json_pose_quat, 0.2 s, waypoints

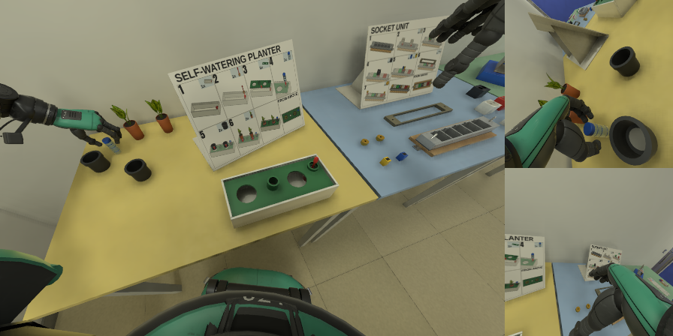R 476 -269 354, 29 17 -94, 93 -27 24, 96, tips 15 -12 123, 21 106 124, 4 106 125, -13 107 122, -28 104 102. L 513 552 57, 18 9 -98, -44 90 0, 40, tips 15 -19 125, 23 -74 125, 6 -75 126, -10 -40 66, -21 -39 60. Base. Head 5 46. Camera 141 7 468, 58 6 -81, 9 -100 -1
{"right": {"position": [0.476, -0.269, 0.354], "rotation": [0.022, 0.777, 0.605, 0.172], "gripper": 0.096, "thumb": [0.015, -0.012, 0.123], "index": [0.021, 0.106, 0.124], "middle": [0.004, 0.106, 0.125], "ring": [-0.013, 0.107, 0.122], "little": [-0.028, 0.104, 0.102]}, "left": {"position": [0.513, 0.552, 0.057], "rotation": [0.097, -0.225, 0.969, 0.023], "gripper": 0.040, "thumb": [0.015, -0.019, 0.125], "index": [0.023, -0.074, 0.125], "middle": [0.006, -0.075, 0.126], "ring": [-0.010, -0.040, 0.066], "little": [-0.021, -0.039, 0.060]}, "base": [0.000, 0.000, 0.000], "head": [0.090, 0.798]}

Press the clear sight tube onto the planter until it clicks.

{"left": {"position": [0.513, 0.551, 0.057], "gripper": 0.034, "thumb": [0.015, -0.025, 0.125], "index": [0.023, -0.070, 0.126], "middle": [0.006, -0.069, 0.126], "little": [-0.021, -0.040, 0.060]}}
